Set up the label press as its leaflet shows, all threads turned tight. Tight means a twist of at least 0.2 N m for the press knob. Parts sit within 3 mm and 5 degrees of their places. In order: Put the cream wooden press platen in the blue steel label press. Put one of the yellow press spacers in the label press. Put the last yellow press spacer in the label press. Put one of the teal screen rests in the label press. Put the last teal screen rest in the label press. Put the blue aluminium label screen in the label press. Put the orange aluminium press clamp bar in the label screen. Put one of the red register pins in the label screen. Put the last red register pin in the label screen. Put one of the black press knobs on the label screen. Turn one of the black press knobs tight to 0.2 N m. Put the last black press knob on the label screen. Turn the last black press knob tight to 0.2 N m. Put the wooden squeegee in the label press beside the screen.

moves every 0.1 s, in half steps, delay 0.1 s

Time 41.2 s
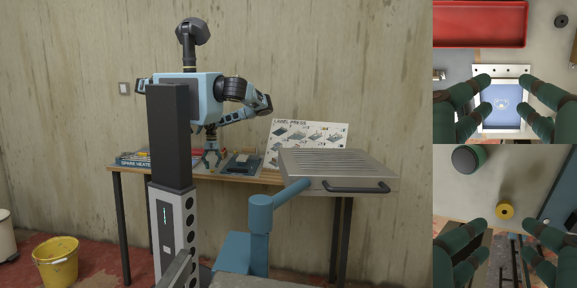C514 R491628646500598478600500498037t519474631i519526631m481526631r481474631e557545632 L463597722500600500596500473029t519522631i519477631m481477631r481522631e390523709

R501540497
R501528497
hold
hold
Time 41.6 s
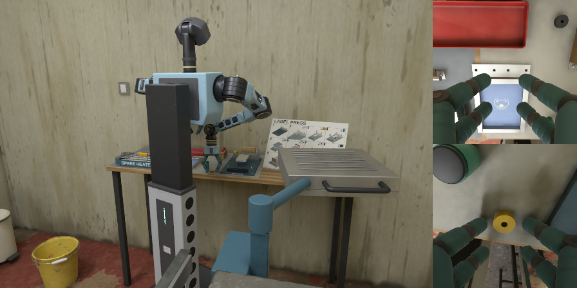C514 R491634646500598478600500498037t519474631i519526631m481526631r481474631e556548632 L463597722500600500596500473029t519522631i519477631m481477631r481522631e390523709

hold
R500502496t500506500i500494500m500494500r500506500
Rt500512500i500488500m500488500r500512500
Rt500512500m500488500r500512500
Rt500508498i500488497m500489497r500511497
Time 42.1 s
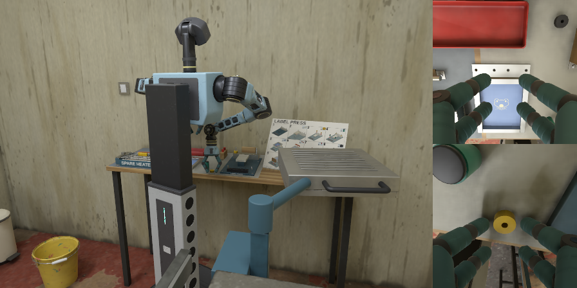C514 R491634646500598479600500498028t519478631i519522631m481522631r481478631e556548632 L463597722500600500596500473029t519522631i519477631m481477631r481522631e390523709

Rt500523488i500466481m500467481r500533481
Rt500534477i500452460m500455462r500545462
Rt500534477i500452459
R501496497t500533479i500451458m500465468r500535468
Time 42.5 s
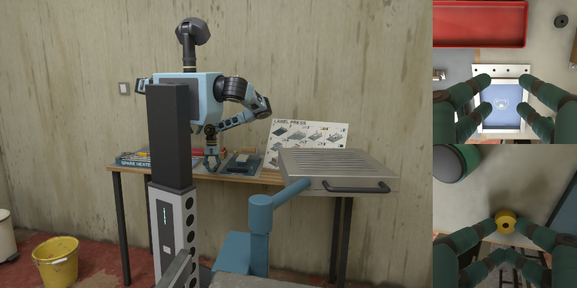C514 R491635646500598479600500498015t519486629i519517630m481505626r481495626e556548632 L463597722500600500596500473029t519522631i519477631m481477631r481522631e390523709

R501474497m500464467r500536467
R508448502500496500500t500531481i500452460m500466470r500534470
R534432522500484500500t500526486i500457469m500471478r500529478
R562432543500468500500t500521490i500462477m500477485r500523485
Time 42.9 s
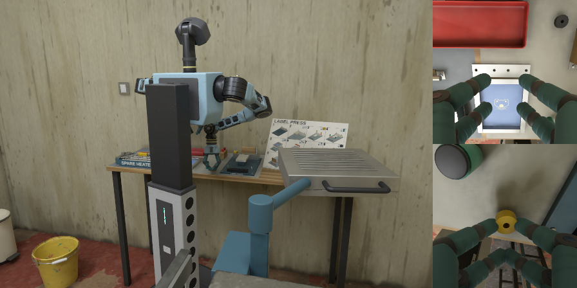C514 R492630646500598479600500500015t519486629i519517630m481505626r481495626e558545632 L463597722500600500596500473029t519522631i519477631m481477631r481522631e390523709

R587442563500454500500t500520491i500464479m500479487r500521487
R602452572500446500500t500524488i500460474m500475482r500525482
R610460577500442500500t500527485i500457470m500471478r500529478
R611464579500442500500t500529483i500455465m500468474r500532474
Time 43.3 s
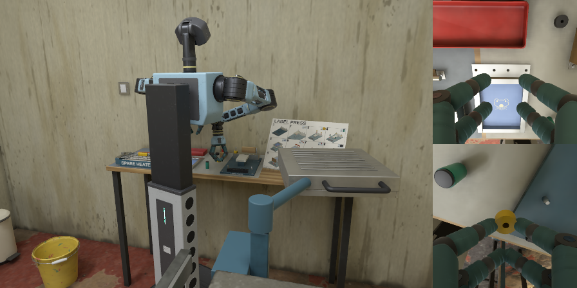C514 R504621655504598479598500521016t519485630i519517630m481505626r481495626e563538631 L463597722500600500596500473029t519522631i519477631m481477631r481522631e390523709

R611464579500440500500t500532480i500452461m500466470r500534470
R612464581500440500500t500531481i500453462m500466471r500534471
R612464581502440499500m500467471r500533471
R613464580502440499500
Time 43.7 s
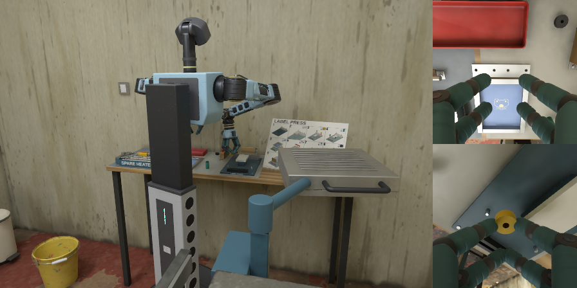C514 R522615669510598482585501552015t519486629i519517630m481505626r481495626e567531630 L463597722500600500596500473029t519522631i519477631m481477631r481522631e390523709

R612464578502440499500
R612464578502440499500t500530482i500454463m500467472r500533472
R612464578502440499500
R612466578502442499500
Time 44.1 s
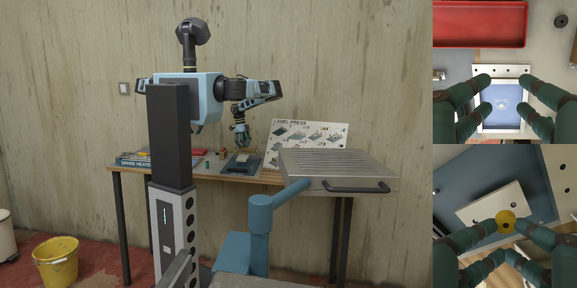C514 R543609684516598487560501580015t519486629i519517630m481505626r481495626e568526629 L463597722500600500596500473029t519522631i519477631m481477631r481522631e390523709

R607480577501444497500
R595498567501448497500
R566526545501464497500
R536544523502480499500
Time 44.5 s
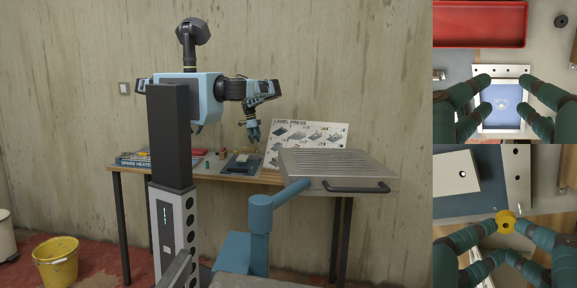C514 R559606696519598491536501593015t519486629i519517630m481505626r481495626e566526631 L463597722500600500596500473029t519522631i519477631m481477631r481522631e390523709

R513540506
hold
Rt500528485i500455467m500470476r500530476
R500502496t500523489i500461475m500476483r500524483
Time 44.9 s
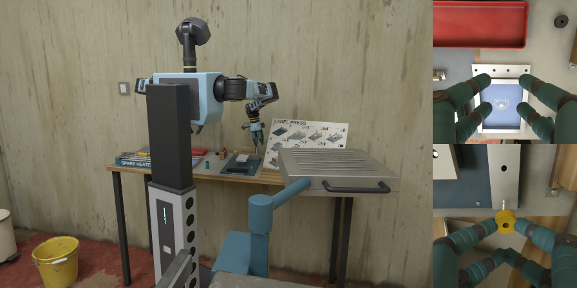C514 R563612699520598493528501596015t519486629i519517630m481505626r481495626e564530632 L463597722500600500596500473029t519522631i519477631m481477631r481522631e390523709

Rt500517493i500468482m500483490r500517490
Rt500513495i500474487m500489494r500511494
hold
Rr500512494
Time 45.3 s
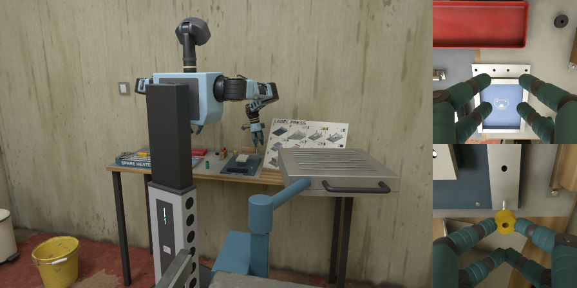C514 R563612699520598494528501596016t519485630i519517630m481505627r481495627e564530632 L463597722500600500596500473029t519522631i519477631m481477631r481522631e390523709

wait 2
R501504495502500499500
R503508494503500498500
R503514494
R502514496
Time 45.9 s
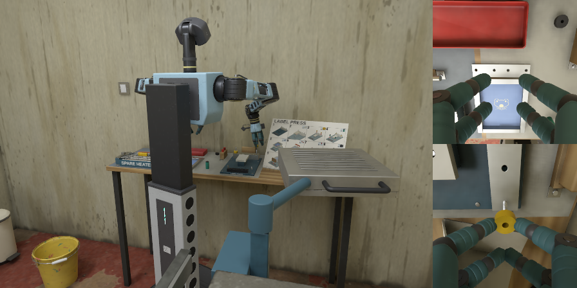C514 R564613699521598495528499596016t519485630i519517630m481505627r481494627e564530632 L463597722500600500596500473029t519522631i519477631m481477631r481522631e390523709

R501514497
R501510497
R501508497
R500508496
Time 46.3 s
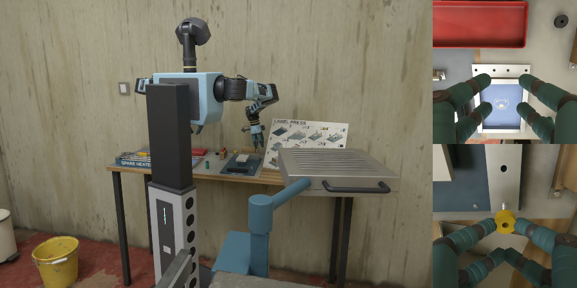C514 R564615699521598495528499596016t519485630i519517630m481505627r481494627e564532632 L463597722500600500596500473029t519522631i519477631m481477631r481522631e390523709

hold
hold
R501500497
hold
hold
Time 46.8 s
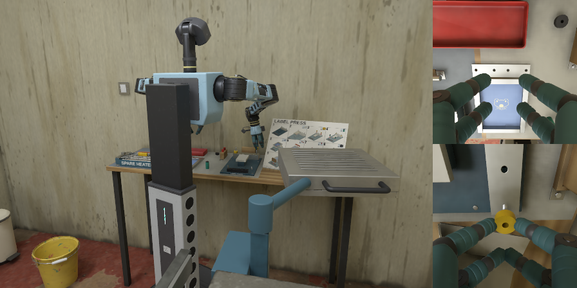C514 R564616699521598495528499596016t519485630i519517630m481505627r481494627e564532632 L463597722500600500596500473029t519522631i519477631m481477631r481522631e390523709

hold
R501512497
R500526496
R500536496
R500538496
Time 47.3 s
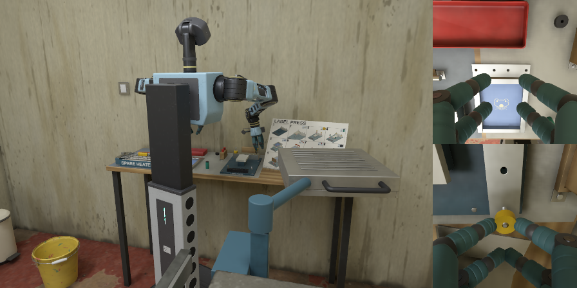C514 R564619699521598495528499596016t519485630i519517630m481505627r481494627e563533632 L463597722500600500596500473029t519522631i519477631m481477631r481522631e390523709

R501532497
R499524498
hold
R500506496
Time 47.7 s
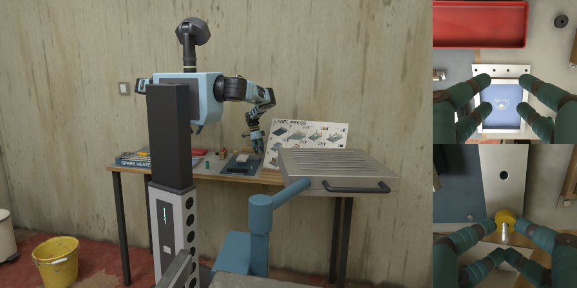C514 R564624699521598495528499596016t519485630i519517630m481505627r481494627e561537633 L463597722500600500596500473029t519522631i519477631m481477631r481522631e390523709

Rt500515494i501472485m500486492r500515492
Rt500519492i501467481m500481488r500519488
Rt500522490i501463477m500477485r500523485
Rt500525487i501460472m500473480r500527480
Rt500513495i500477490m500486492r500515492
Rt500499500i500501500m500501500r500499500
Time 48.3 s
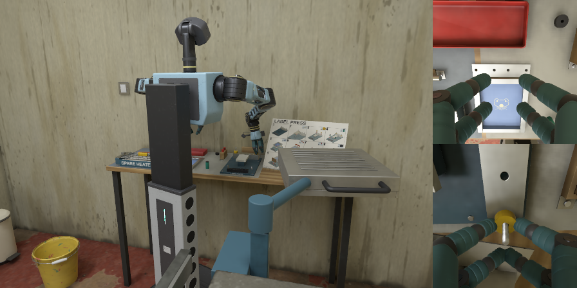C514 R564624699521598495528499596016t519485630i519517630m481505627r481495627e561537633 L463597722500600500596500473029t519522631i519477631m481477631r481522631e390523709

Rt500498500i500502500m500503500r500497500
Rt500496500i500504500m500504500r500496500
R501488497t500492500i500507500m500511501r500489501
R501464497t500490501i500509501m500513503r500487503
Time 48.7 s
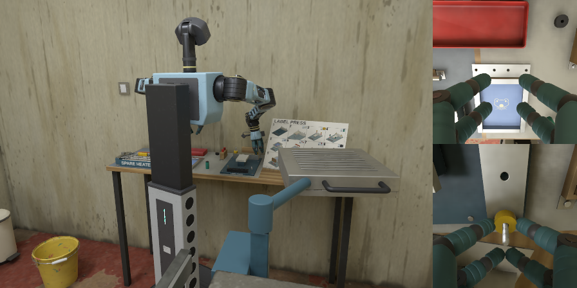C514 R564624699521598495528499596021t519482629i519519630m481509627r481491627e561537633 L463597722500600500596500473029t519522631i519477631m481477631r481522631e390523709

R496440481500506500500i500506501m500512503r500488503
R486428448501518502500t500498501i500501500m500508502r500491502
R476438415502530503500i500499500m500505501
R470460385502540503500m500503501r500497501 L500498496
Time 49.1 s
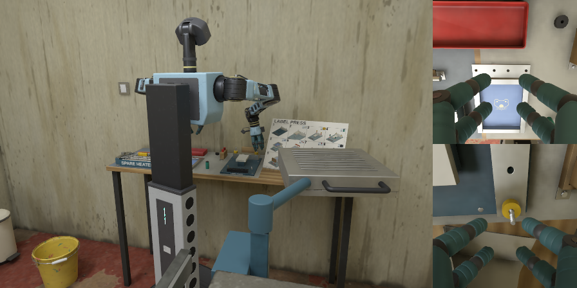C514 R563616695520598495533498595035t519474631i519526631m481521630r481478630e565532630 L463597723500600500596500473029t519522631i519477631m481477631r481522631e390523709

R466480370501548506500t500501500m500502501r500498501e563468426
R463492362501552506500
R460496359500552507500
R459498357500552507500m500501500
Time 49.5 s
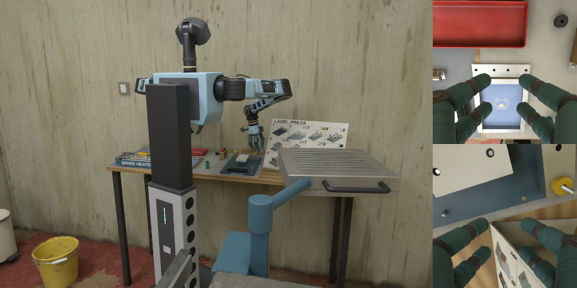C514 R557612675516598492556497583034t519475631i519525631m481524631r481476631e577526618 L463597722500600500596500473029t519522631i519477631m481477631r481522631e390523709

R460498359501552506500
R461498358500554504500
R468498357502554503500
R477498356502558503500
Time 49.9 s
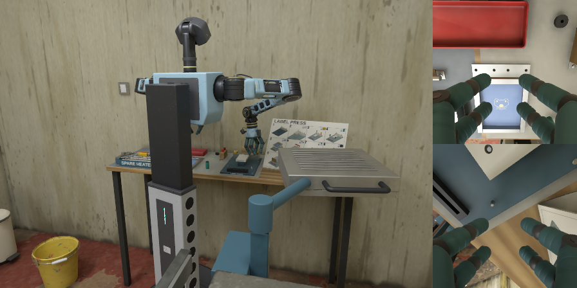C514 R551612652511599490578498563033t519475631i519525631m481525631r481476631e584524603 L463597722500600500596500473029t519522631i519477631m481477631r481522631e390523709

R503498362503562505500
R534498371505566504500
R570498390505566504500
R599498412504564502500
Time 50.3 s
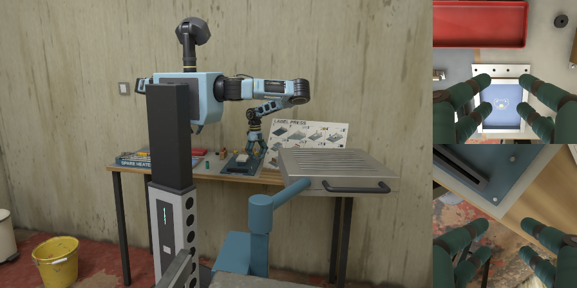C514 R552611630505599490595499533033t519475631i519525631m481525631r481476631e588525581 L463597722500600500596500473029t519522631i519477631m481477631r481522631e390523709

R620498432504560502500
R631498447503556501500
R635498454504552500500
R637498457503550498500
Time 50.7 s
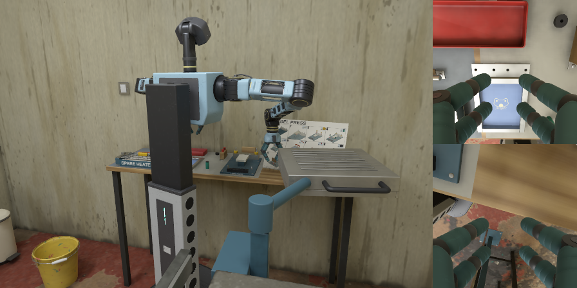C514 R572611619500600492600500499033t519475631i519525631m481525631r481476631e584524557 L463596722500600500596500473029t519522631i519477631m481477631r481522631e390523709

R637498457505550497500
R637498457505552497500
R637496457505552497500
R635496458505552497500
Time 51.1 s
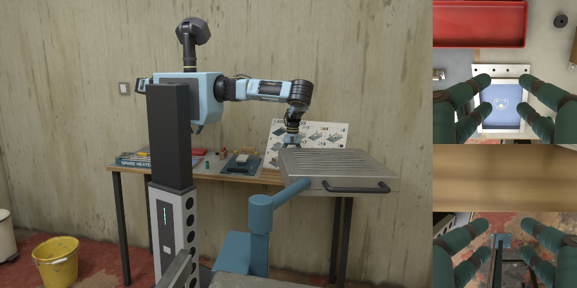C514 R594611613498600495595501470033t519475631i519525631m481525631r481476631e580524548 L464597722500600500596500473029t519522631i519477631m481477631r481522631e390523709

R636496460504550495500
R636498460504550495500
R633504462504550495500
R624514463504548495500
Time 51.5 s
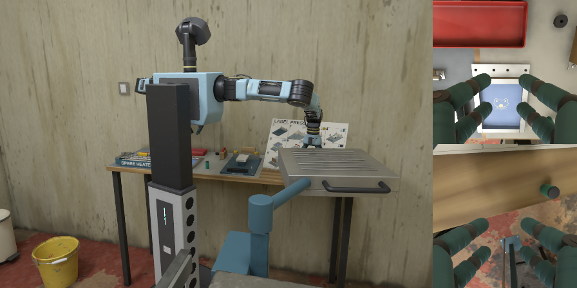C514 R620611605498600499581501441033t519475631i519525631m481525631r481476631e581524549 L464597722500600500596500473029t519522631i519477631m481477631r481522631e390523709

R599530470501538495500e523502547
R562546483e521504548
R528546493500510496500
R508530498
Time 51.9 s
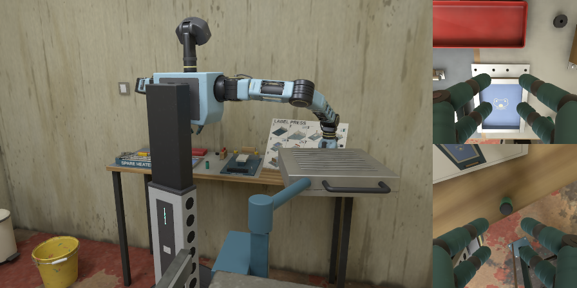C514 R632616602499600500570501429033t519475631i519525631m481525631r481476631e583524555 L464597722500600500596500473029t519522631i519477631m481477631r481522631e390523709

hold
R497502499
hold
hold
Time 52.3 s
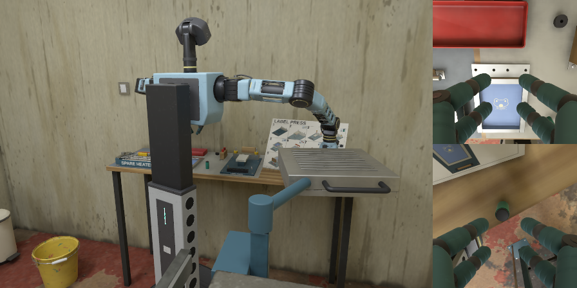C514 R633619602500600500569500428033t519475631i519525631m481525631r481476631e584525557 L464596722500600500596500473029t519522631i519477631m481477631r481522631e390523709

hold
hold
R497498502
hold
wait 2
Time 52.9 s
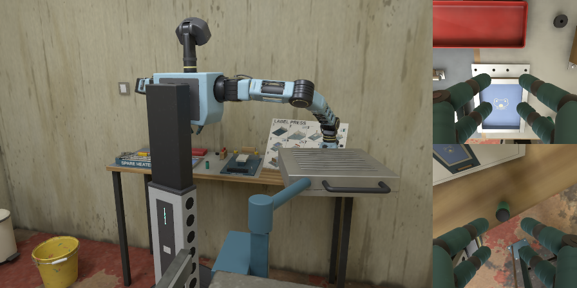C514 R633619602500600500569500428033t519475631i519525631m481525631r481476631e584525557 L464597722500600500596500473029t519522631i519477631m481477631r481522631e390523709

R493514500
R493530500
R492542498
R495544499
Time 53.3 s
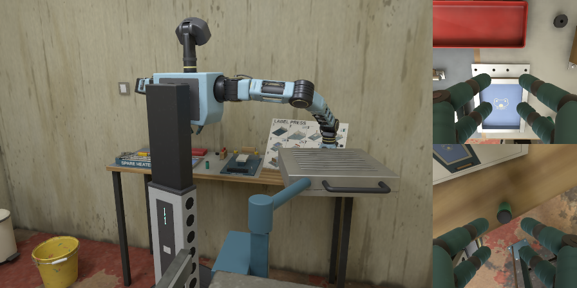C514 R632622602500600500569500428033t519475631i519525631m481525631r481476631e585525558 L464596722500600500596500473029t519522631i519477631m481477631r481522631e390523709

R496542498
R497538499
R497526499
hold
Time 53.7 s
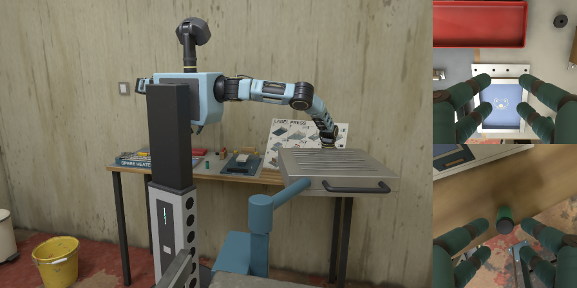C514 R632630602500600500569500428033t519475631i519525631m481525631r481476631e586528562 L464597722500600500596500473029t519522631i519477631m481477631r481522631e390523709

R497504499
hold
hold
hold
Rt500511500i500489500m500488500r500512500
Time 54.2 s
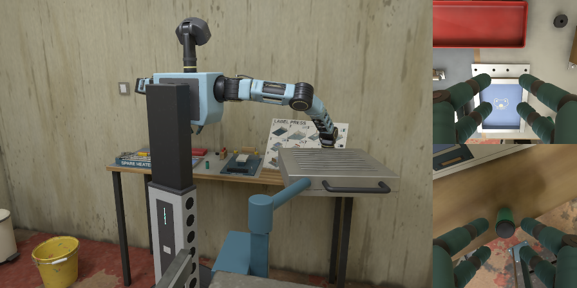C514 R632631602500600500569500428033t519475631i519525631m481525631r481476631e586528563 L464596722500600500596500473029t519522631i519477631m481477631r481522631e390523709

hold
Rt500511500i500489500m500488500r500511500
Rt500505498i500492497m500492497r500508497
Rt500519490i500471484m500473484r500528484
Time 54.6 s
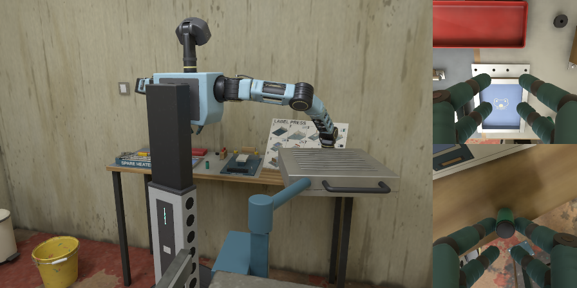C514 R632630602500600500569500428016t519485632i519517632m481513631r481487631e586528563 L464597722500600500596500473029t519522631i519477631m481477631r481522631e390523709

Rt500531479i500455464m500460466r500541465
Rt500533477i500453459m500463465r500538464
Rt500533476i500452455m500463464r500537463
Rt500534476i500451452m500462462r500538461
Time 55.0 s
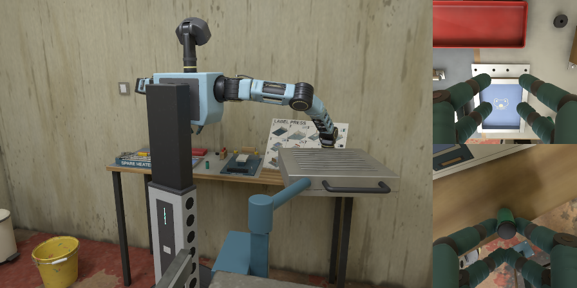C514 R632631602500600500569500428012t519487629i519516631m481505626r481496627e586528563 L464597722500600500596500473029t519522631i519477631m481477631r481522631e390523709

R497492499
R497470499r500538460
R490448503i500451451
R460438519500506500500
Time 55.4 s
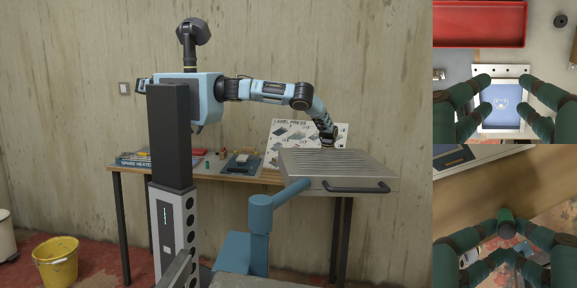C514 R632628602500600500569500428012t519487629i519515631m481505626r481496627e586528562 L464597722500600500596500473029t519522631i519477631m481477631r481522631e390523709

R427442538500512500500
R398458555500518500500
R382472564501520502500
R375480568501520502500
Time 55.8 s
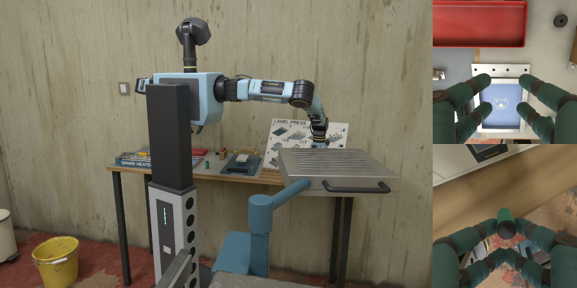C514 R620620608500600500565500424012t519487629i519515631m481505626r481496627e583525555 L464596722500600500596500473029t519522631i519477631m481477631r481522631e390523709

R374486569501520502500
R371486568501522502500
R371488568501522502500
R371488568499522503500
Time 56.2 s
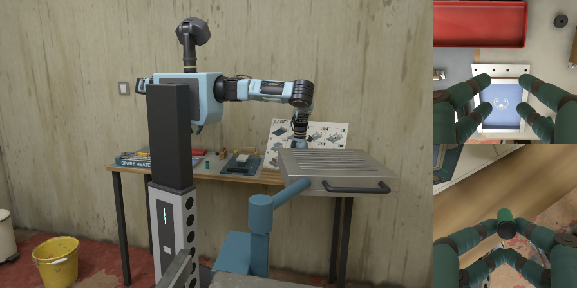C514 R600617620501600500555500416012t519487629i519515631m481505626r481496627e583525554 L464597722500600500596500473029t519522631i519477631m481477631r481522631e390523709

R371488568499520503500
R373488567501520502500e520500570
R373486567501520502500
R374486566501522502500
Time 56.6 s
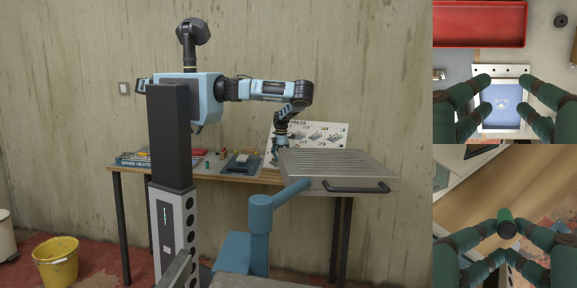C514 R579615631500600500545500411012t519487629i519515631m481505626r481496627e586525562 L464597722500600500596500473029t519522631i519477631m481477631r481522631e390523709

R374488566501522502500
R374488566501522502500
R374490566501520502500
R381502562501520502500e489518620
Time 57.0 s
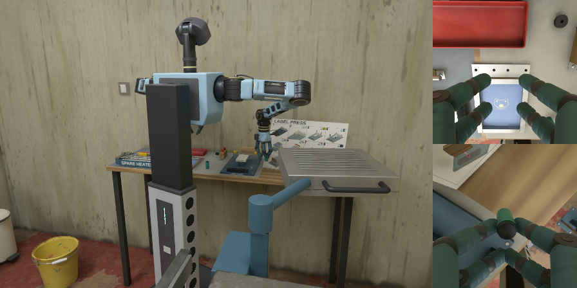C514 R558613643500600500533500406012t519487629i519515631m481505626r481496627e588526578 L463597722500600500596500473029t519522631i519477631m481477631r481522631e390523709

R393520555501518502500
R427538538
R460550519
R486540504t500533477i500451450
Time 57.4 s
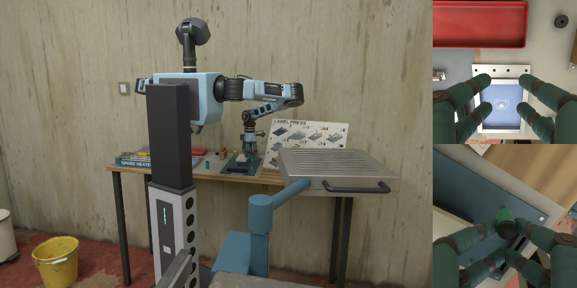C514 R542617652500600500525500403012t519487629i519515631m481505626r481496627e586530596 L463597722500600500596500473029t519522631i519477631m481477631r481522631e390523709

hold
hold
R501502497
hold
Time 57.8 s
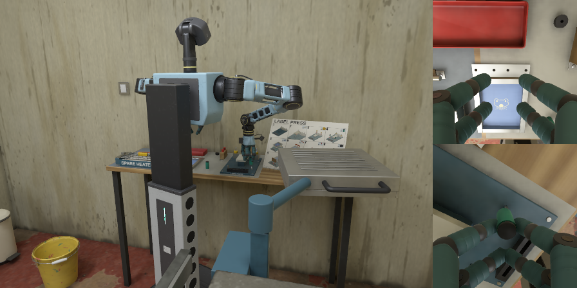C514 R541621652499600500524500403012t519487629i519515630m481505626r481496627e585533598 L463597722500600500596500473029t519522631i519477631m481477631r481522631e390523709

hold
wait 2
R502500496
hold
hold
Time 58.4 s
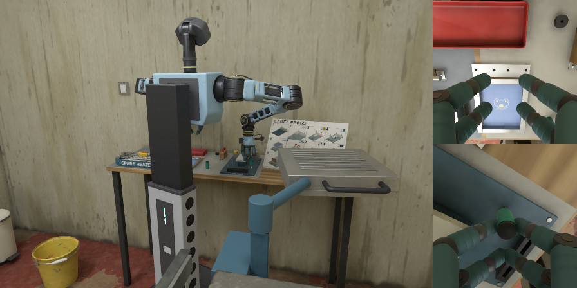C514 R542621652499600500525500403012t519487629i519515630m481505626r481496627e585533598 L463597722500600500596500473029t519522631i519477631m481477631r481522631e390523709

hold
hold
R499504498494500497500
R497508499488500495500
R497514499
